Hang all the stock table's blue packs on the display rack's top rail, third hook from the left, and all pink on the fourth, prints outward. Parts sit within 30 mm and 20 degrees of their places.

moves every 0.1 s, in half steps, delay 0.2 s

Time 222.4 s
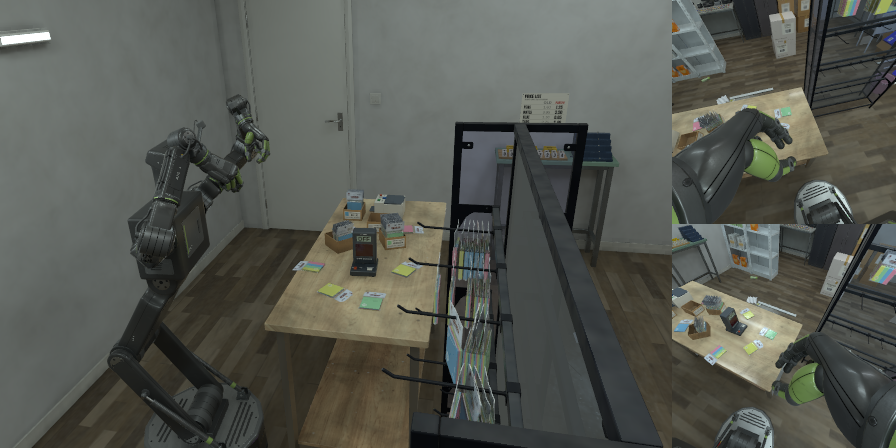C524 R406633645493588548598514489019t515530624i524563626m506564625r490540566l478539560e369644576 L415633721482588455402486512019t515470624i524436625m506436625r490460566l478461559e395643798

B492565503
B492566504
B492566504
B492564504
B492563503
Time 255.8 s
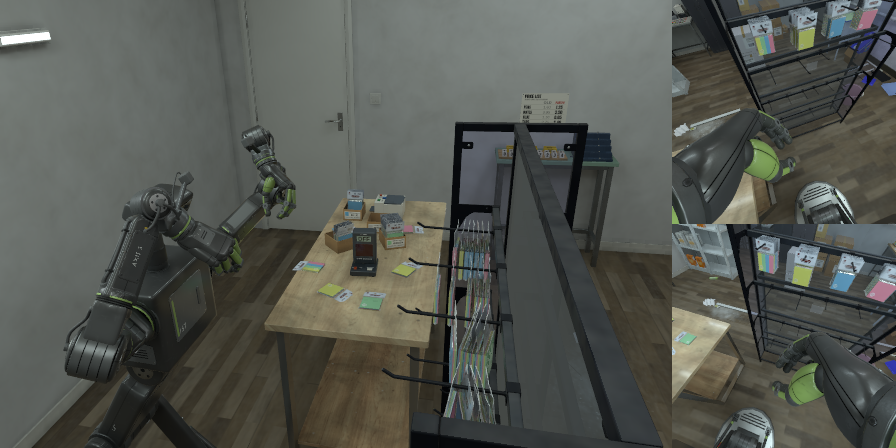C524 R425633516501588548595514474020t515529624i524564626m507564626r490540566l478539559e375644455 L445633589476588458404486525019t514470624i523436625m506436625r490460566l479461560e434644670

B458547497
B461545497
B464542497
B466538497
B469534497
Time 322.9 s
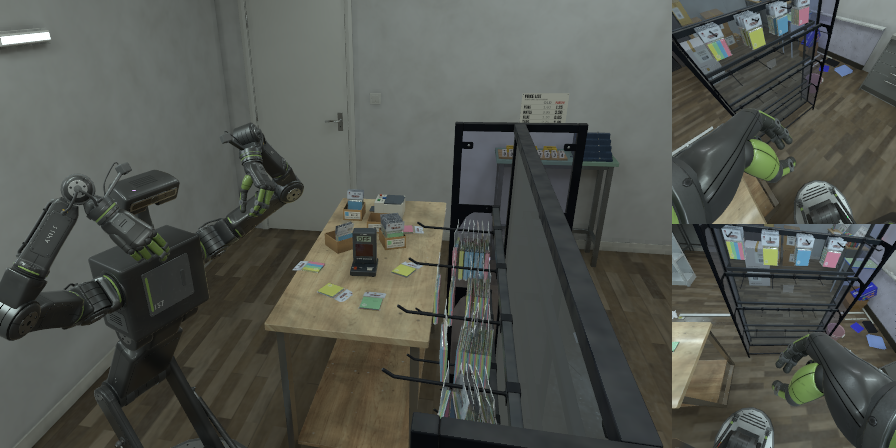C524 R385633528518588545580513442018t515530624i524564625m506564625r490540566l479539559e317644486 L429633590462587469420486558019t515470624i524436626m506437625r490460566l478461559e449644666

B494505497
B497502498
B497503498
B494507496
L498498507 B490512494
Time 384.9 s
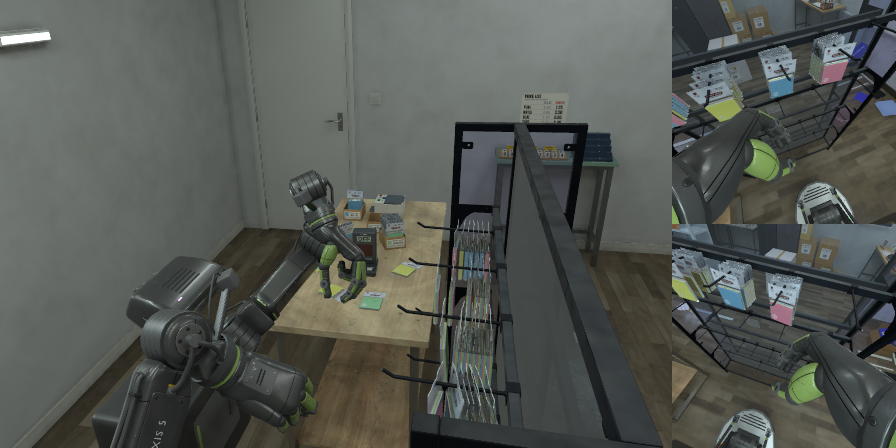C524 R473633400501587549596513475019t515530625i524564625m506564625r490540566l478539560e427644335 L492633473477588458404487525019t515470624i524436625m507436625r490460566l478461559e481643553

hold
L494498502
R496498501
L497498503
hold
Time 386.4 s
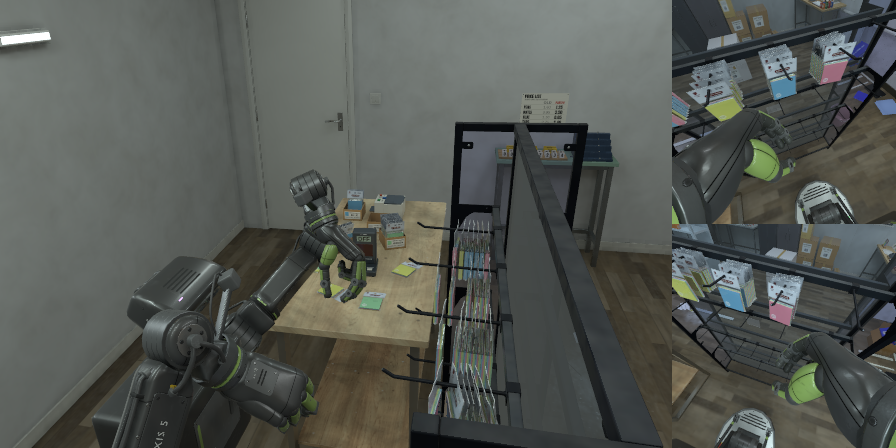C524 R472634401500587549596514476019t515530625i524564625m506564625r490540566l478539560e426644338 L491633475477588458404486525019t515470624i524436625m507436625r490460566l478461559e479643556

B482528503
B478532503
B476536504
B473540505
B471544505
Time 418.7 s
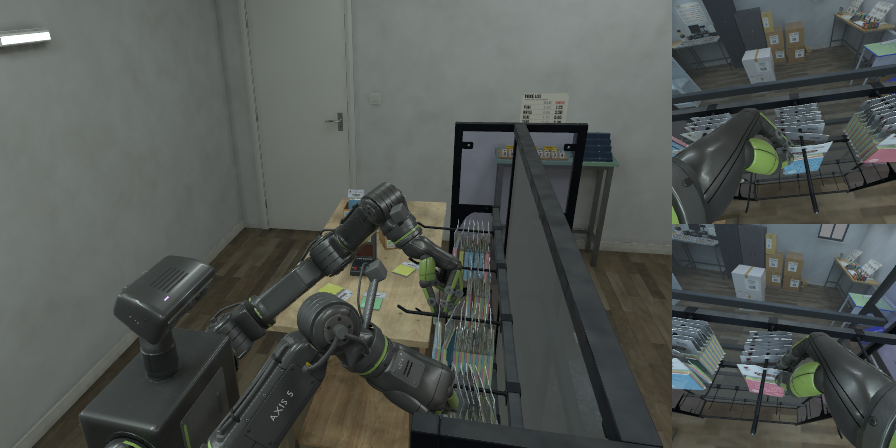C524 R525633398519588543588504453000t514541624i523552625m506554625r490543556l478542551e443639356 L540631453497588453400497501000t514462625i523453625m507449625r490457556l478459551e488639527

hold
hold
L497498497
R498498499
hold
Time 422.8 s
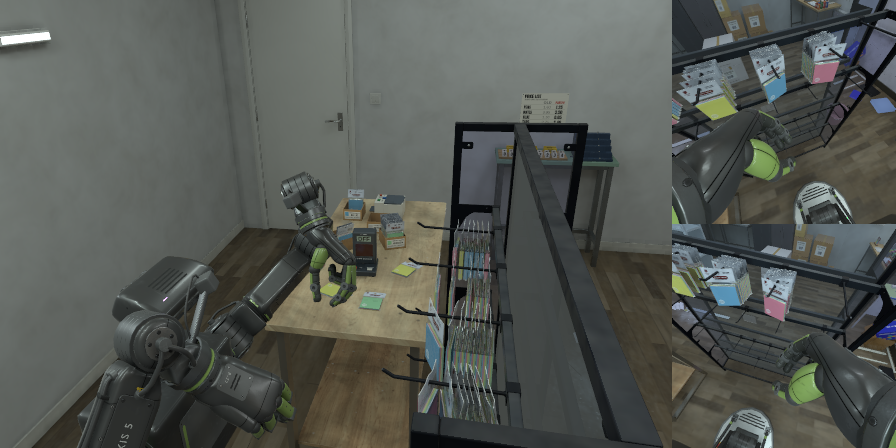C524 R465633397501588548595514472019t515530624i524564625m507564625r490540566l479539559e416644335 L486633470475587458405486527019t515470624i524436625m506436625r490460566l478461559e478643550

B492512502
B489516502
R496496509 B485522502
B482526503
B479531504
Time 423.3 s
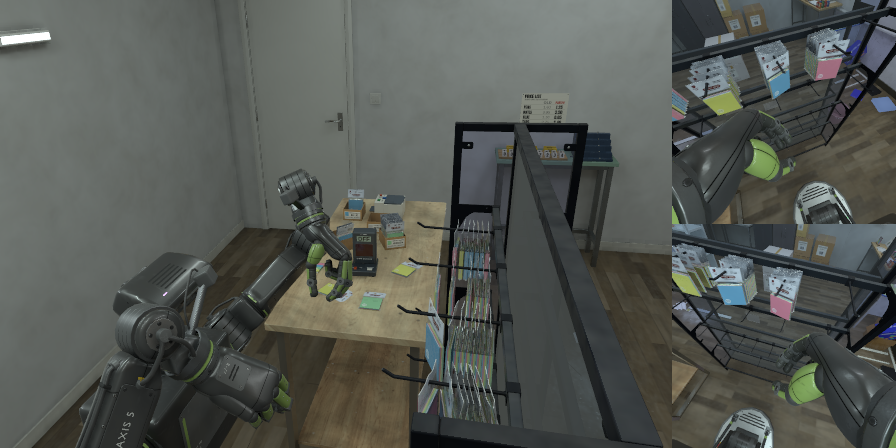C524 R463633406501588548595514472019t515530624i524564625m507564625r490540566l479539559e414644344 L483633478475587458405486526019t515470624i524436625m506436625r490460566l479461559e474643559

B477534504
B474538505
B471542505
B469546506
B467549506
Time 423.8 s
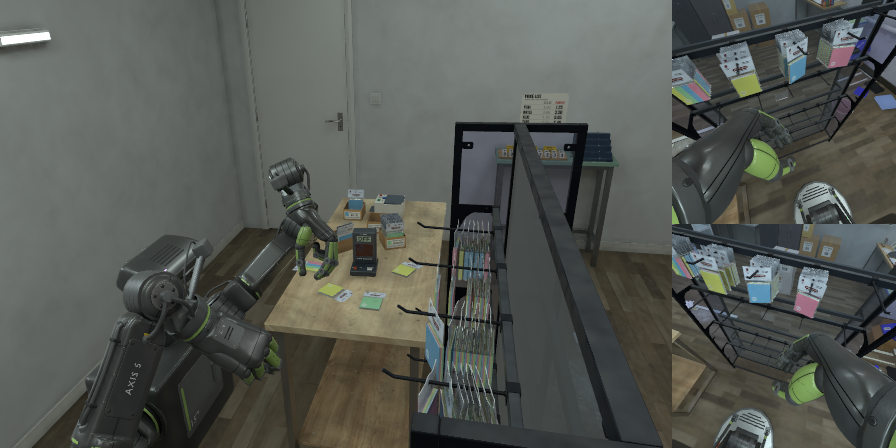C524 R456633429500588548596514474019t515530624i524564625m507564625r490540566l479539559e408644366 L476633502476587458404486525019t515470624i524436625m506436625r490460566l479461559e465643582

B465551506
B462555506
B461557507
B460558507
B459559507
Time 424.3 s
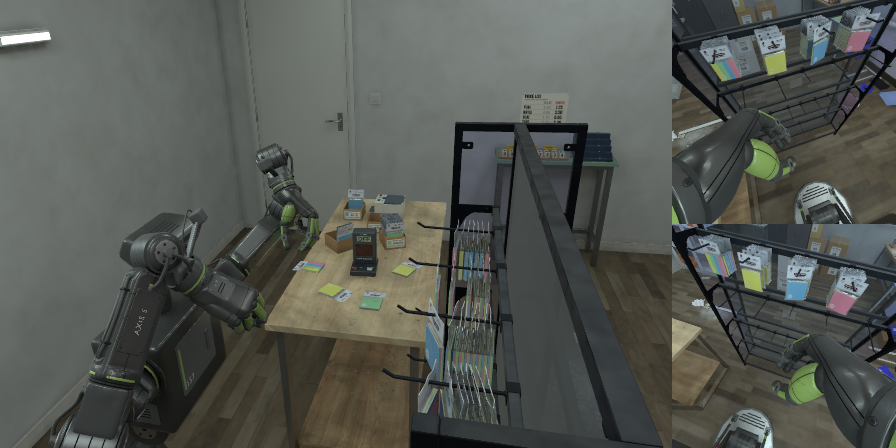C524 R446633463499588548596514476019t515530624i524564625m507564625r490540566l479539559e399644399 L463633536477587457404486523019t515470624i524436625m506436625r490460566l479461559e451643617

B459560508
B458561508
B458561507
B458561507
B459560508
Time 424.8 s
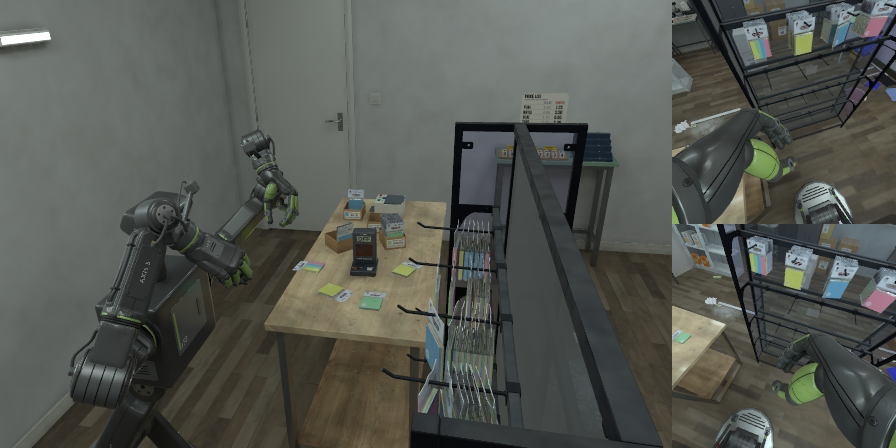C524 R433633502498588548597514479019t515530624i524564625m507564625r490540566l479539559e388644437 L449633576478587456403486520019t515470624i524436625m506436625r490460566l479461559e434643656

B460559507
B461557507
B461556507
B463553507
B465551506
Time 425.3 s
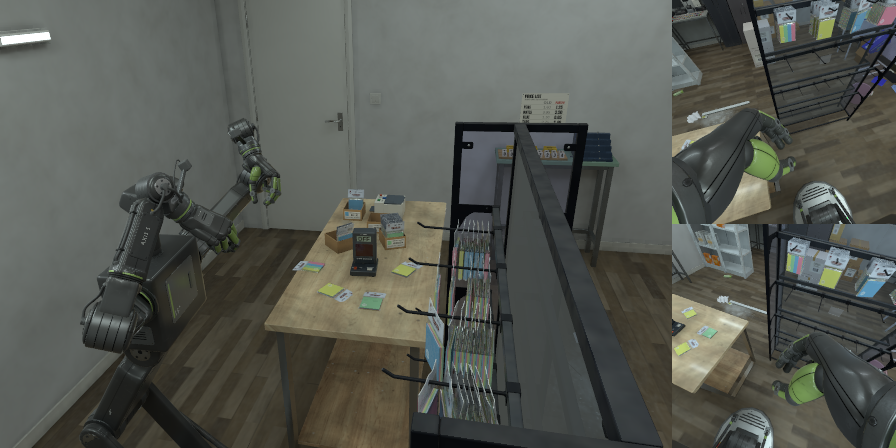C524 R419633540497588548597514482019t515530624i524564625m507564625r490540566l479539559e377644473 L433633614479587456403486517019t515470624i524436625m506436625r490460566l479461559e416643693

B467548506
B469545505
B471542505
B474538505
B477534504
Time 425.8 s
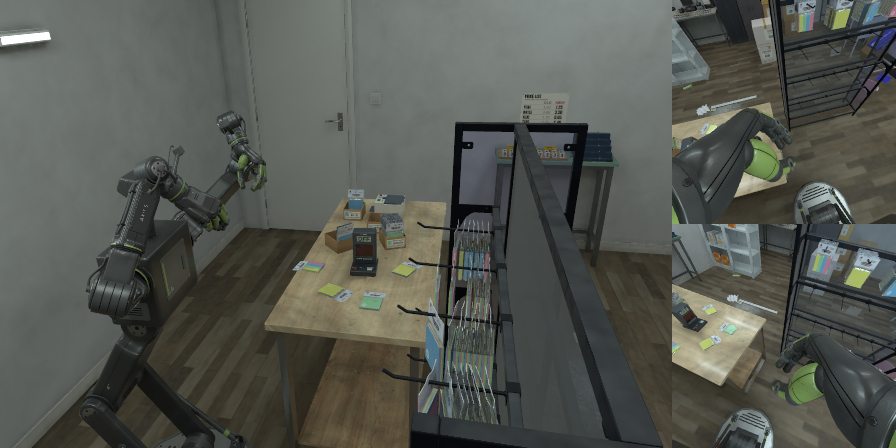C524 R407633570496588548598514484019t515530624i524564625m507564625r490540566l479539559e366644502 L419633644480587455402486515019t515470624i524436625m506436625r490460566l479461559e401643723

B480530503
B483525503
B486520503
B489516502
B493511501
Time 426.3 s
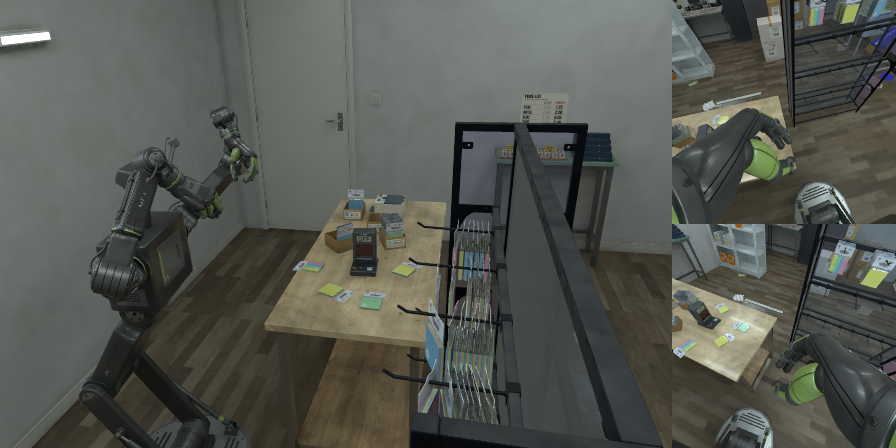C524 R400633588495588548598514485019t515530624i524564625m507564625r490540566l479539559e360644519 L411633662481587455402486514019t515470624i524436625m506436625r490460566l479461559e392643740

B496506501
hold
B500504500
B499510501
B498517501
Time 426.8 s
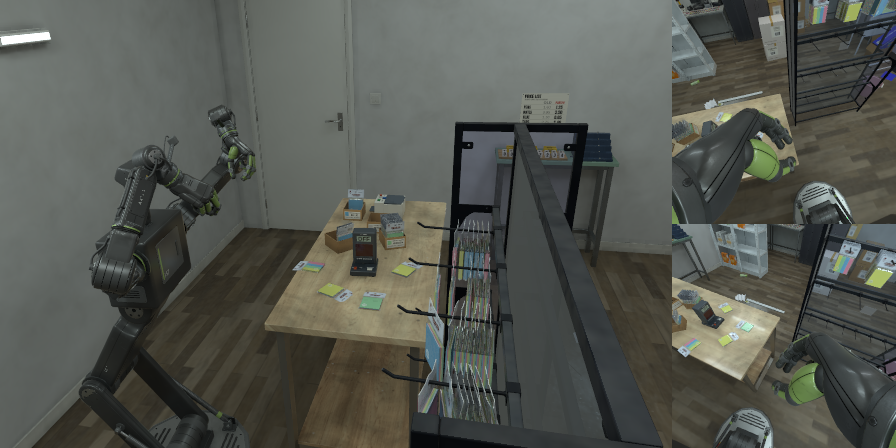C524 R399633591495588548598514485019t515530624i524564625m507564625r490540566l479539559e358644523 L409633666481587455402486514019t515470624i524436625m506436625r490460566l479461559e390643744

B497523502
B496528503
B495533503
B494538503
B494542504
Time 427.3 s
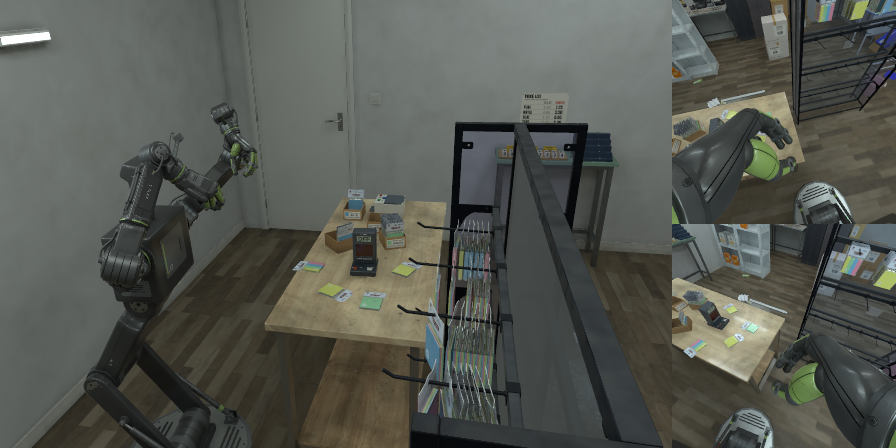C524 R399633606494588548598514486019t515530624i524564625m507564625r490540566l479539559e360644537 L409633680482587455402486513019t515470624i524436625m506436625r490460566l479461559e389643759

B493547505
B493551505
B492554505
B491558505
B491560505
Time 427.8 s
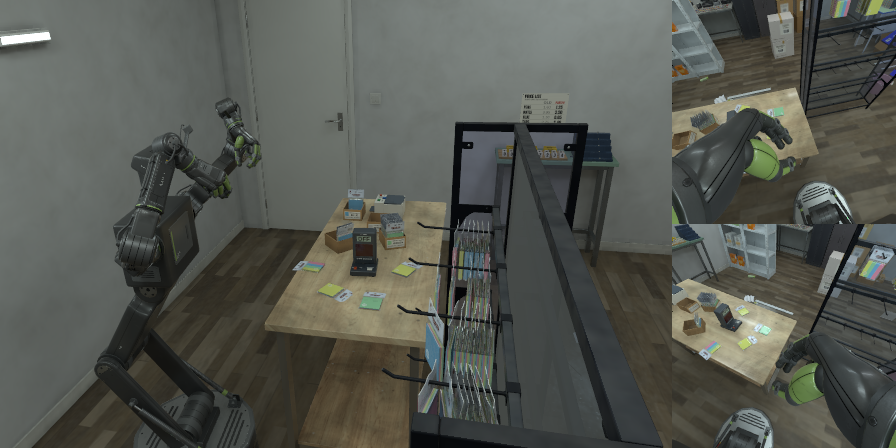C524 R400633632494588548598514488019t515530624i524564625m507564625r490540566l479539559e361644563 L408633707482587455402486511019t515470624i524436625m506436625r490460566l479461559e387643786

B491563506
B491564506
B491564506
B491565506
B490565506
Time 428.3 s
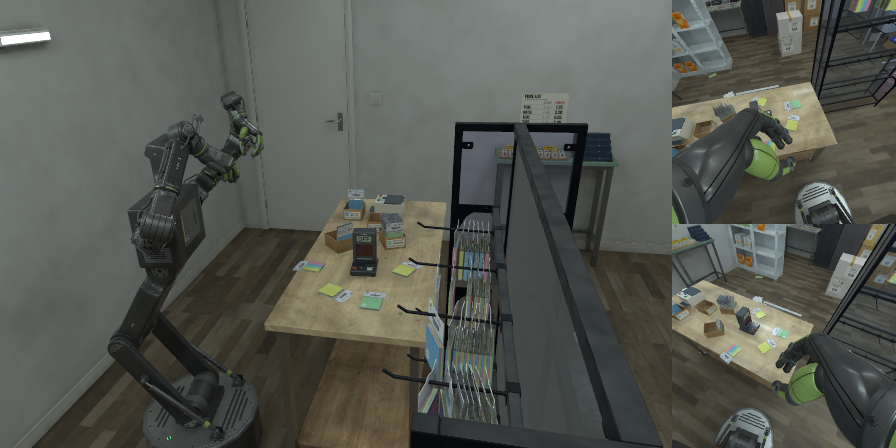C524 R399633669493588548599514490019t515530624i524564625m507564625r490540566l479539559e362644599 L407633744483587454401486509019t515470624i524436625m506436625r490460566l479461559e383643821

B490565506
B491564506
B491562506
B491560506
B492557505
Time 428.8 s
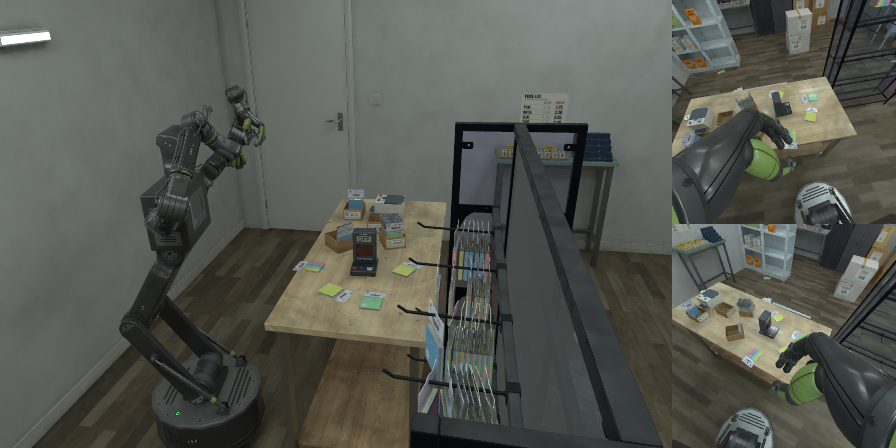C524 R398633706491588547599514492019t515530624i524564625m507564625r490540566l479539559e363644635 L404633781484587454401486507019t515470624i524436625m506436625r490460566l479461559e379643858

B492554505
B492550505
B493547504
B494542504
B495538504
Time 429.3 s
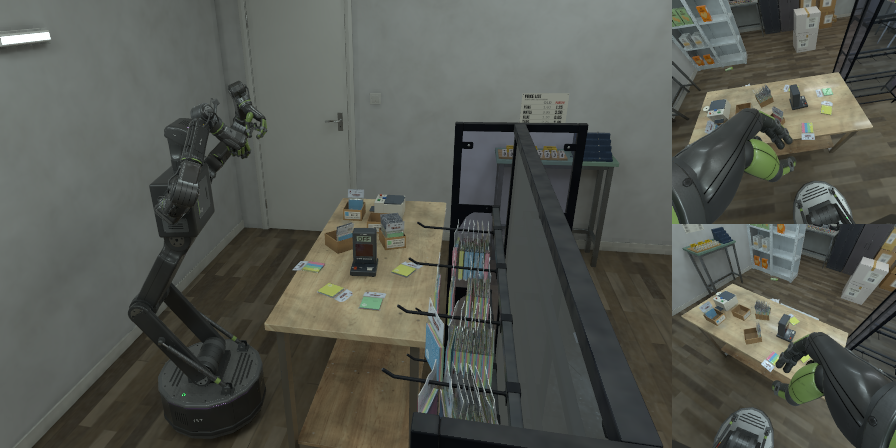C524 R397633737491588547599514494019t515530624i524564625m507564625r490540566l479539559e363644664 L401633812485587453401486505019t515470624i524436625m506436625r490460566l479461559e375643888

B496532503
B496527502
B497522502
B498516502
B499510501
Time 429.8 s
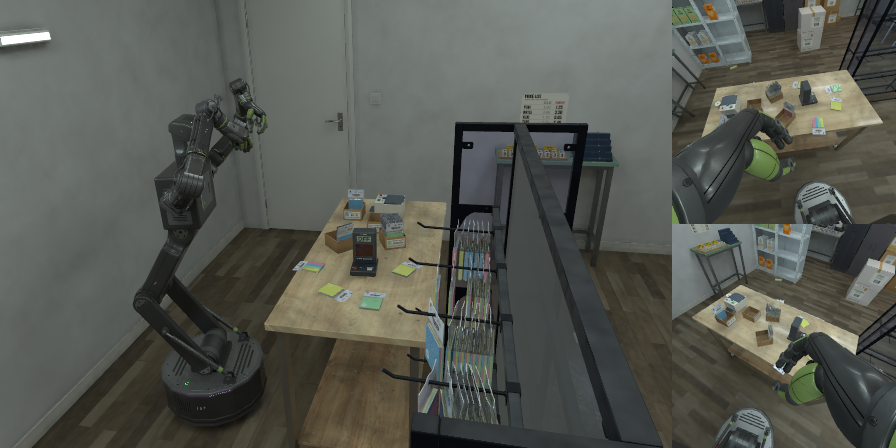C524 R396633754490588547599514495019t515530624i524564625m507564625r490540566l479539559e363644681 L399633829486587453401486504019t515470624i524436625m506436625r490460566l479461559e372642905

hold
hold
hold
hold
hold
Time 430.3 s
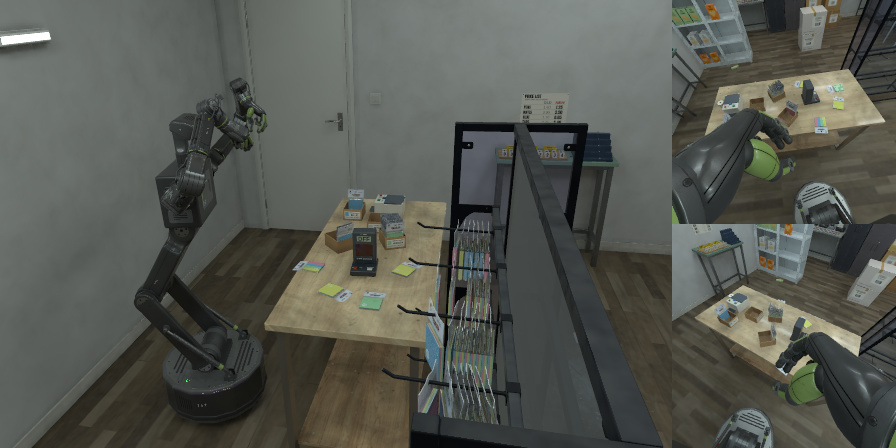C524 R396633756490588547599514495019t515530624i524564625m507564625r490540566l479539559e363644684 L399633831486587454401486504019t515470624i524436625m506436625r490460566l479461559e372642908

hold
hold
hold
hold
R514502503500504502500 L518500499496494500500
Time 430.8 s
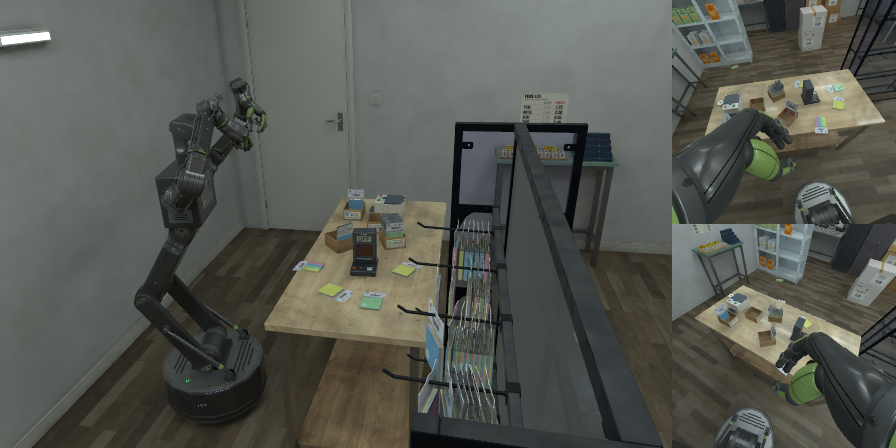C524 R396633756490588547599514495019t515530624i524564625m507564625r490540566l479539559e363644684 L399633832486587453401486504019t515470624i524436625m506436625r490460566l479461559e372643908

R532506511502510504500 L542500502492488500500
R555512520504516506500 L570502507488480502500
R571516525504520506500 L588504509486474505500
R581524529502524506500 L603510512484468503500
R587530531502526506500 L613518518484466503500e518514495
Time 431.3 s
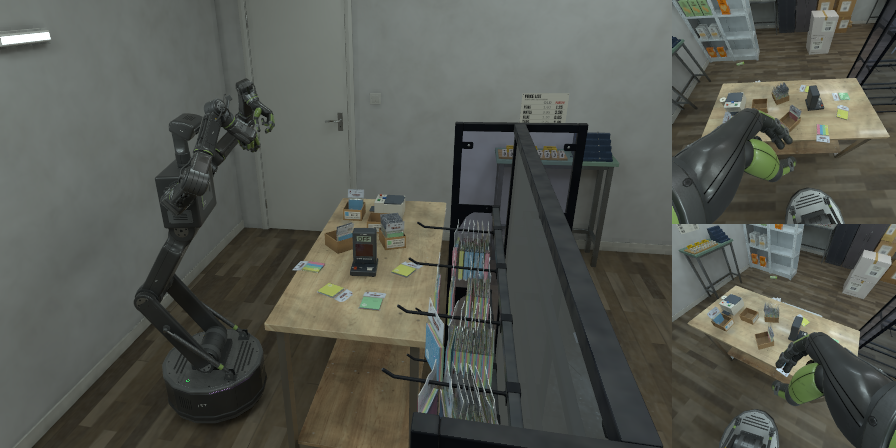C524 R407636760492586550597518485019t515530624i524564625m507564625r490540566l479539559e368644688 L413634832491583445402483491019t515470624i524436625m506436625r490460566l479461559e375645907

R589534532504528506500 L613524524486464503500e516514495
R585536531504528506500 L609528528488464500500
R581542529500528504500 L605536532490464500500
R581548529500526502500e534500539 L604542536492464500500
R579554531500526502500 L600550540496464500500
